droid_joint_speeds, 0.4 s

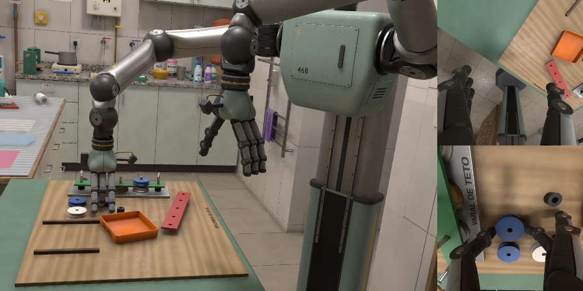R joints 79 48 -104 74 -66 -2 53, 567 -388 30, 1 -1 -100, 44 90 -1, 47, tips 0 -34 145, 23 83 144, 0 31 147, -23 84 143. L joints 117 15 -118 95 -67 24 -101, 542 63 263, 0 0 -100, 0 -100 0, 126, tips 0 76 145, 23 -74 147, 0 -74 147, -23 -74 147. Torso joints 875. Base. Camera 1247 709 527, -70 -67 -24, -71 70 9

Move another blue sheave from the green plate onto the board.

[0.09, 0.08, 0.05, 0.14, -0.13, -0.01, 0.06, 0.51, 0.000, -0.019, 0.000, 0.000, 0.029, -0.019, 0.000, 0.021, 0.001, 0.000, 0.023, -0.016, 0.00, 0.00, 0.00, 0.00, 0.00, 0.00, 0.00, 0.00, 0.000, 0.000, 0.000, 0.000, 0.000, 0.000, 0.000, 0.000, 0.000, 0.000, 0.000, 0.000, 0.000, 0.000, 0.000, 0.000]
